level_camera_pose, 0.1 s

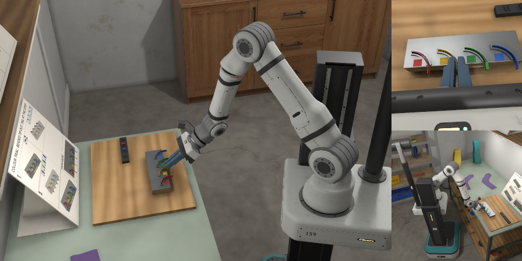R -135 1040 1277, -76 63 -16, -21 0 98, 4. Base. Camera 1877, -2 57 82, 100 4 0
R466760569424563484479500598004 B500500500

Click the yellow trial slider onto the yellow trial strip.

R467760569424563484479500598000
